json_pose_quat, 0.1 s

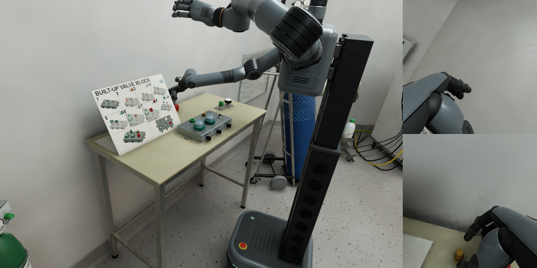R 755 -124 907, 7 40 -92, 92 -39 -10, 20, tips 17 21 123, 26 71 125, 6 44 75, -13 40 66. L 495 166 1438, 74 -64 -21, -67 -67 -32, 96, tips 17 13 122, 29 -106 123, 6 -107 125, -18 -107 121. Base. Camera 31 1163 1493, 32 -82 -47, -92 -39 5
{"right": {"position": [0.755, -0.124, 0.907], "rotation": [0.151, -0.821, -0.532, -0.138], "gripper": 0.020, "thumb": [0.017, 0.021, 0.123], "index": [0.026, 0.071, 0.125], "middle": [0.006, 0.044, 0.075], "ring": [-0.013, 0.040, 0.066]}, "left": {"position": [0.495, 0.166, 1.438], "rotation": [0.116, 0.674, -0.390, 0.616], "gripper": 0.096, "thumb": [0.017, 0.013, 0.122], "index": [0.029, -0.106, 0.123], "middle": [0.006, -0.107, 0.125], "ring": [-0.018, -0.107, 0.121]}, "base": [0.000, 0.000, 0.000]}

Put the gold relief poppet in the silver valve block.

{"right": {"position": [0.758, -0.123, 0.898], "rotation": [0.150, -0.822, -0.532, -0.140], "thumb": [0.018, 0.022, 0.123], "index": [0.025, 0.071, 0.124]}, "left": {"position": [0.494, 0.166, 1.439], "rotation": [0.116, 0.674, -0.390, 0.617]}}
